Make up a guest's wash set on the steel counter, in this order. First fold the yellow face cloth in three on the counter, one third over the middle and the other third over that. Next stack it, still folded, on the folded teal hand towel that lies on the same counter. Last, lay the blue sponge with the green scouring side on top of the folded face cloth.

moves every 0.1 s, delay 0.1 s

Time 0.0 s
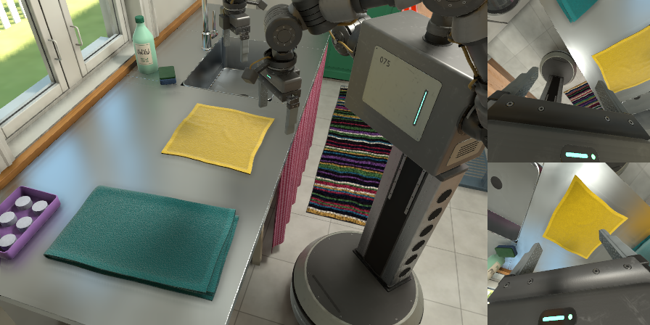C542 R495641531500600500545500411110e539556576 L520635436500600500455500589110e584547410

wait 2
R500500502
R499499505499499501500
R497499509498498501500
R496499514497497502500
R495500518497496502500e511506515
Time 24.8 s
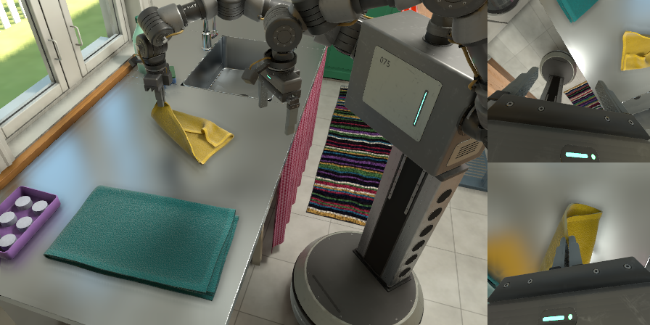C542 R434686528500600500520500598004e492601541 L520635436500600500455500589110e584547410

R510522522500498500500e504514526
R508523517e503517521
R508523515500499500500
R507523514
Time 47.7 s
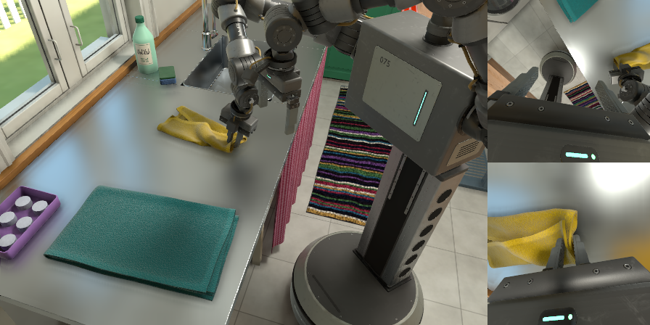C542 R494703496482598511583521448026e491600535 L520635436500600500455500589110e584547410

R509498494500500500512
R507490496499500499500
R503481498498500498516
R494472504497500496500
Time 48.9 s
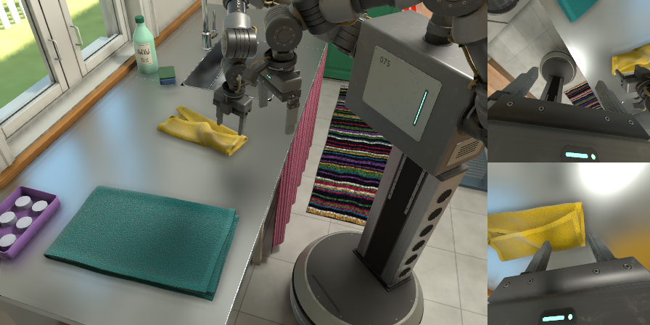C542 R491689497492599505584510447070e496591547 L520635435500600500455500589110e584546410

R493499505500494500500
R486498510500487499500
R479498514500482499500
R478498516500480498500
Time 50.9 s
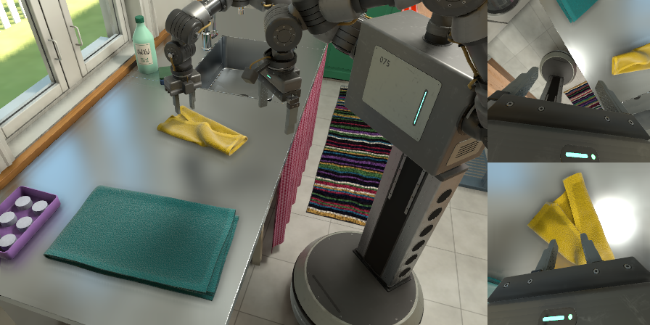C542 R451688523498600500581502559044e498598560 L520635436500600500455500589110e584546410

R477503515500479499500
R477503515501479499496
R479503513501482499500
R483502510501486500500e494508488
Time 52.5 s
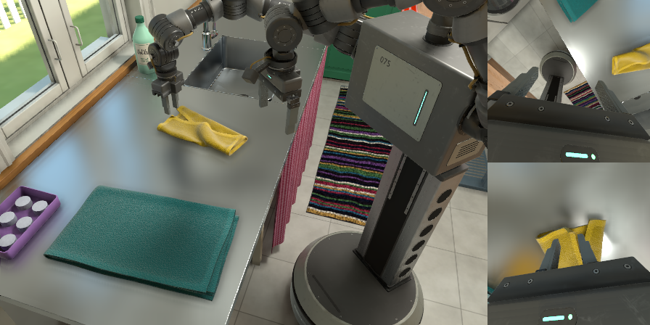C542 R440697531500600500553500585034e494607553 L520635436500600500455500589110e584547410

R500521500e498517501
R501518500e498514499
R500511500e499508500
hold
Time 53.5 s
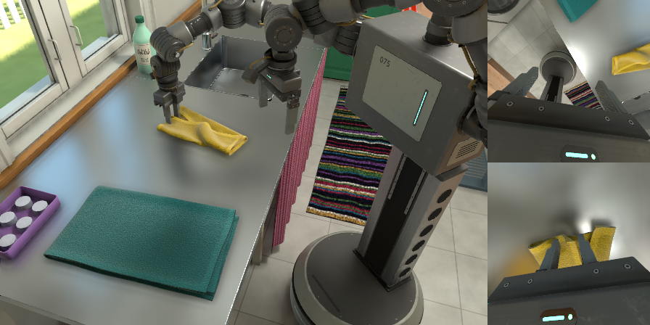C542 R439705531500600500553500585026e493613553 L520635436500600500455500589110e584547410

R500500500500500500490
R500501500500500500490
R500501500501500500493
R500500500501500500493
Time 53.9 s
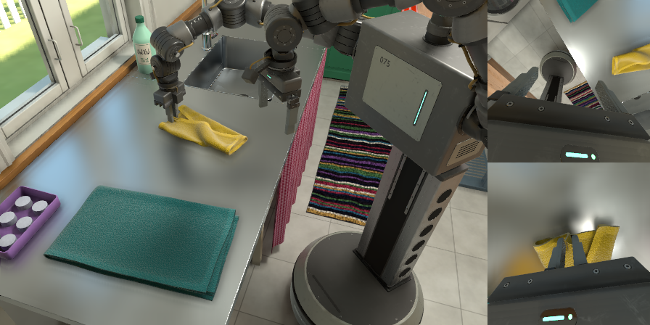C542 R440704531500600500553501585014e493613553 L520635436500600500455500589110e584547410

hold
hold
R500501500
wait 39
R500498499
R498483494
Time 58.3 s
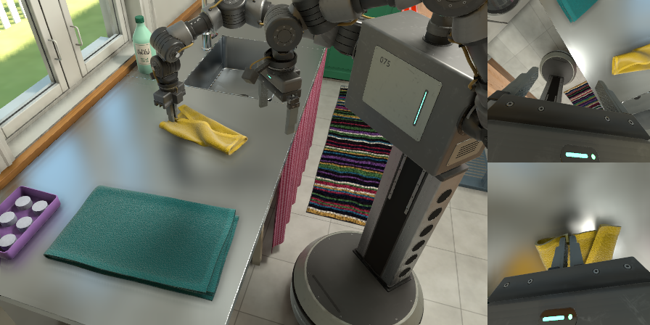C542 R440704531500600500553500585006e493613553 L520635436500600500455500589110e584547410

R495467486
R490458474
R488462464
R483475455
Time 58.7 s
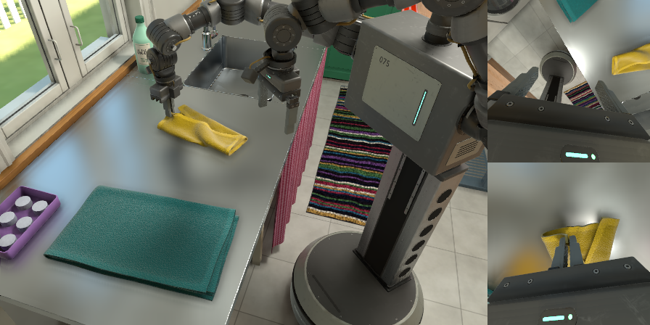C542 R438695527500600500553500585006e493608549 L520635436500600500455500589110e584547410

R481490451
R481503454
R484508461
R491506478
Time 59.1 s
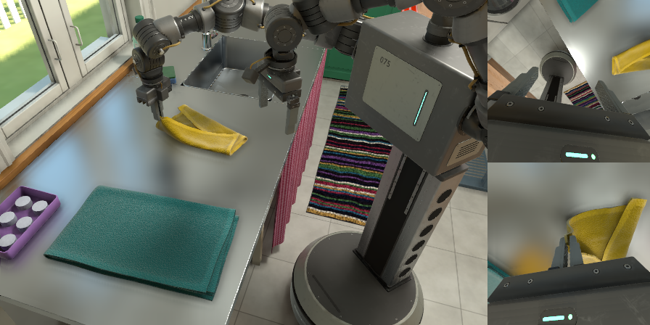C542 R431689509500600500553500585006e489607528 L520635436500600500455500589110e584547410

R497503491
hold
R500500501
hold
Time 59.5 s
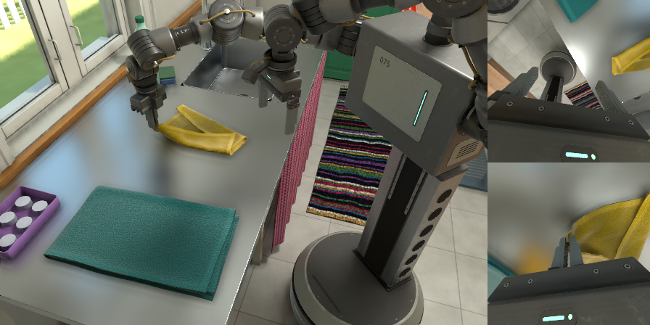C542 R429691504500600500553500585006e489611518 L520635436500600500455500589110e584547410

hold
hold
hold
hold
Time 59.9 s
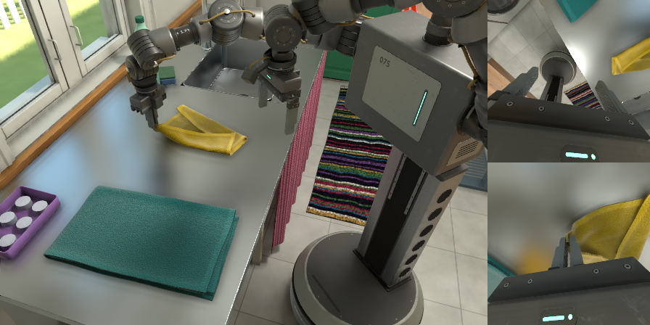C542 R429691504500600500553500585006e489611518 L520635435500600500455500589110e584547410

R501512502
R501523503
R501531504
R500528504500500500524
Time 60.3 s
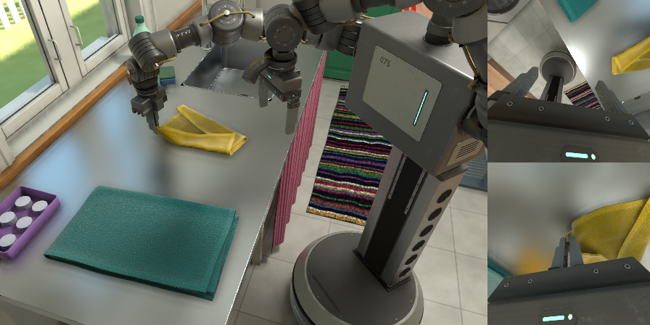C542 R429695504500600500553500585006e489613519 L520635436500600500455500589110e584547410

R500519503
hold
R500500500
hold
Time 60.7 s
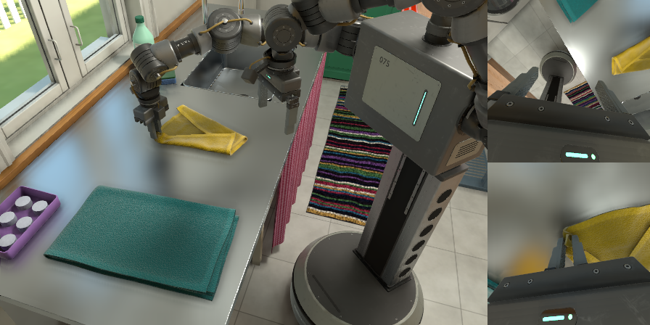C542 R429702505500600500553500585028e488618520 L520635436500600500455500589110e584547410

hold
R500499502
R502494511
R504486521
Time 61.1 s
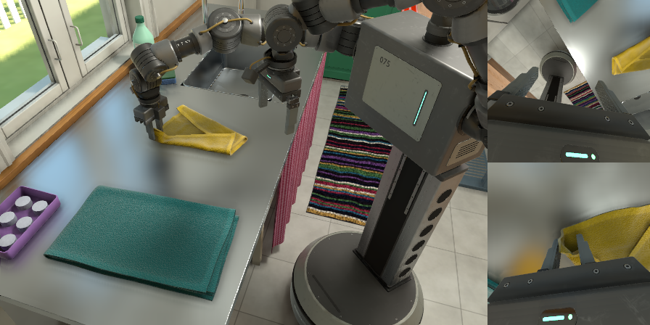C542 R429702506500600500553500585030e488618520 L520635436500600500455500589110e584547410

R507473530
R509466535499500500497
R514471542499500500497
R518484548
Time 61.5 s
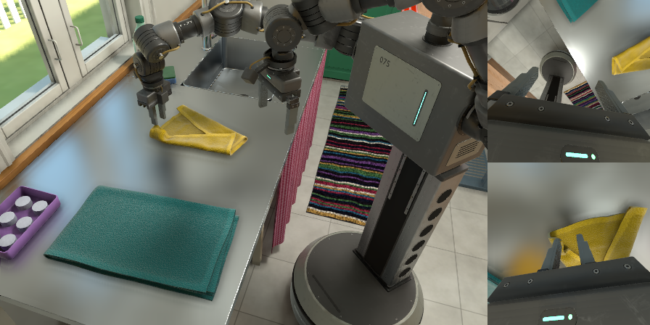C542 R431692517499600500553500585029e489610532 L520635436500600500455500589110e584547410

R520495553e514490556
R520499554e516492552
R518500547
R515500537
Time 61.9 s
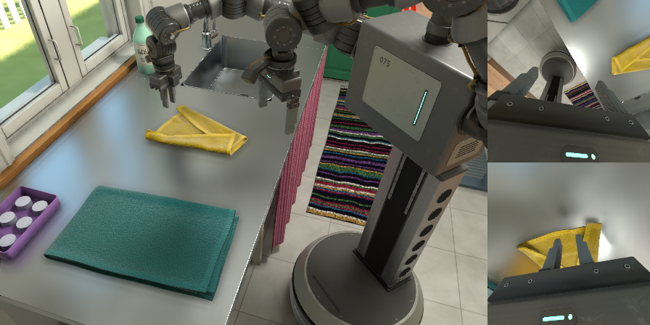C542 R439690539500600500553501585027e496605558 L520635436500600500455500589110e584546410

R509499521
hold
hold
R500500499
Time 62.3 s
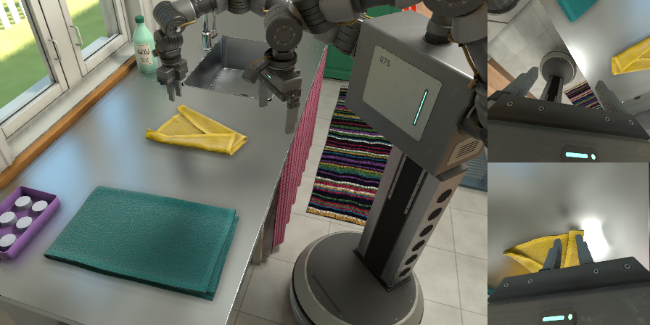C542 R442690544500600499553501585027e498605563 L520635436500600500455500589110e584546410

hold
R502507500
R503519501
R503528501
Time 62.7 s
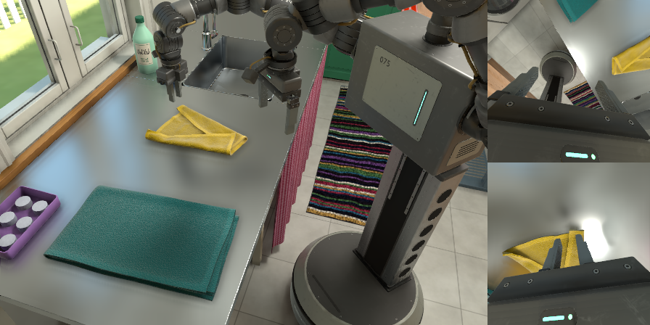C542 R442691544500600500553500585027e498605563 L520635436500600500455500589110e584546410

R502528501
R501524500
R501520500
R500515500
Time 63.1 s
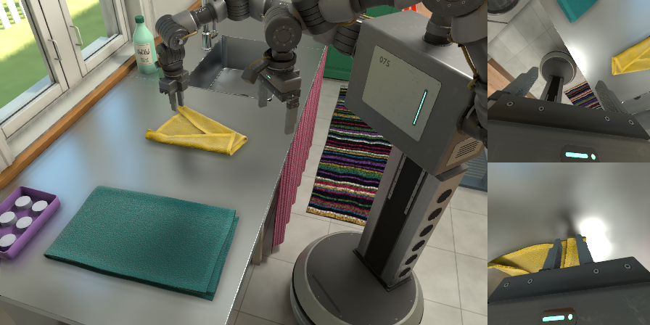C542 R443703544500600500553500585027e497612563 L520635436500600500455500589110e584546410

hold
hold
R500500499500500500497
R500500500500500500490
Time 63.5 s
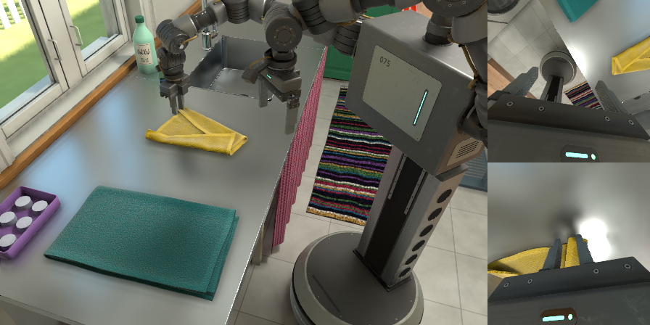C542 R443704544500600500553500585027e497613563 L520635436500600500455500589110e584546410

hold
R500500500500500500491
R500500500500500500491
R500500500500500500495
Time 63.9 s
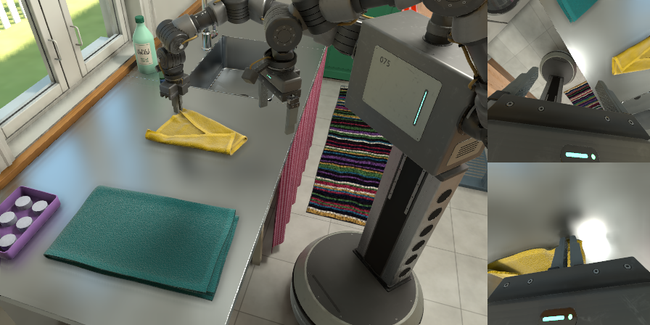C542 R443704544500600500553500585007e497613563 L520635436500600500455500589110e584546410

hold
hold
hold
hold
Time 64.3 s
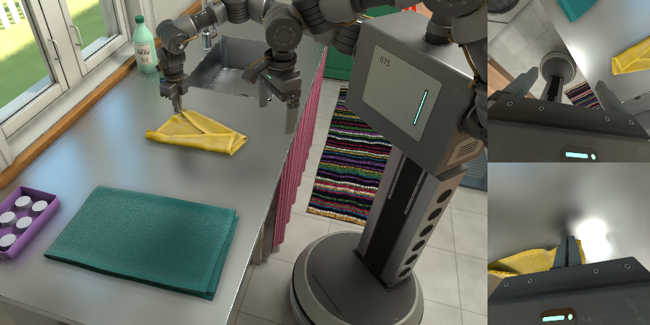C542 R443704544500600500553500585003e497613563 L520635436500600500455500589110e584546410

hold
R500494497
R498483493
R494473487
R491470481
R489474477
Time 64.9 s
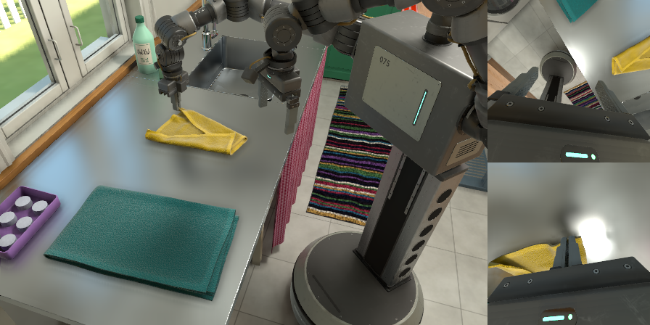C542 R442699542500600500553501585002e497610562 L520635436500600500455500589110e584546410

R488482477
R491489483
hold
hold
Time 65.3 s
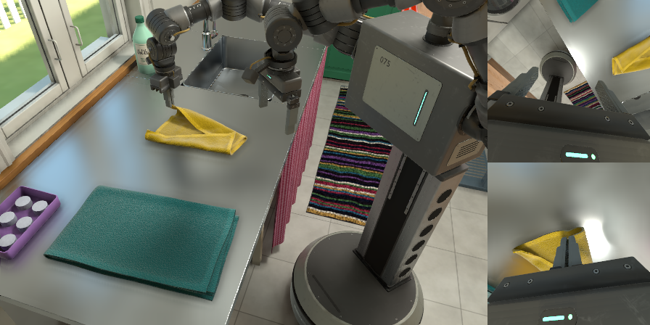C542 R437691534500600500553500585002e494607552 L520635435500600500455500589110e584546410

R500500501
hold
hold
R491505488
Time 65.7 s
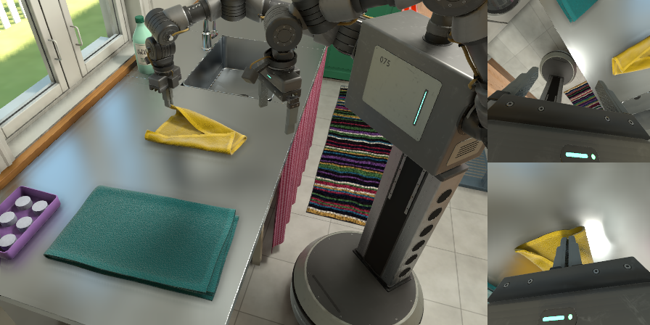C542 R437691534500600500553500585002e494607552 L520634436500600500455500589110e584546410

R483511477
R479518472
R481521476
R485523483
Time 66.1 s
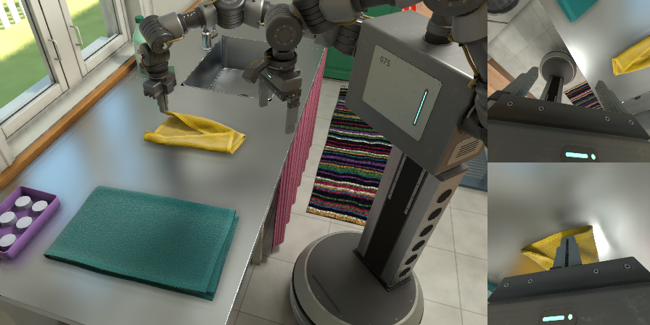C542 R431696526500600500553500585002e490612538 L520635436500600500455500589110e584546410

R488521488500500501527
R493514493
hold
hold
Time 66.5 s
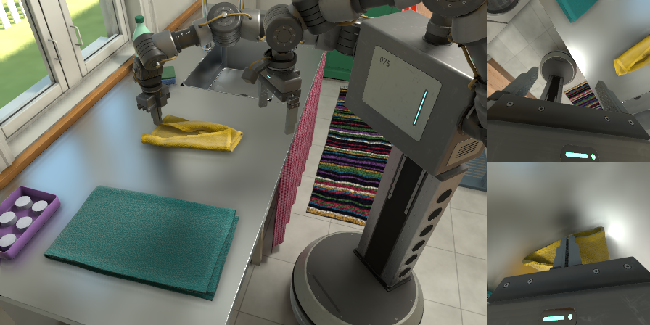C542 R428703522500600500553500585004e488618530 L520635436500600500455500589110e584546410

hold
hold
R499500500
R493499499500500504500
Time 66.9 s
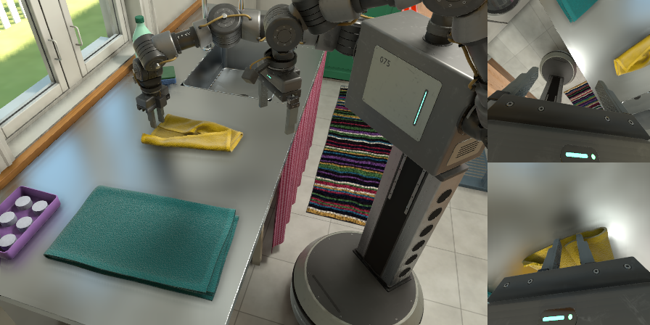C542 R427703522500600500553500585029e488618530 L520635436500600500455500589110e584546410

R486496497500500508500
R484486494500500510500
R486476491500500508503
R491464481
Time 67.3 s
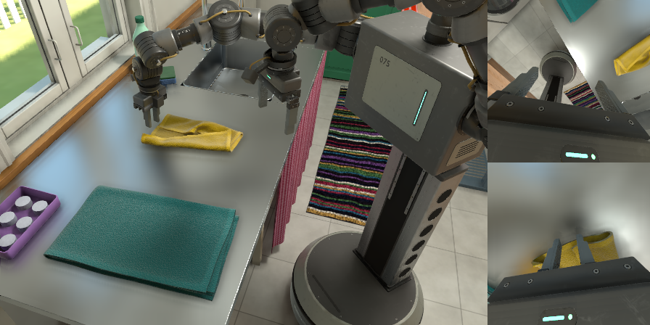C542 R422699520489599500553506585031e489615533 L520635436500600500455500589110e584546410

R496460471499500502504
R499467462
R501481464
R501493476
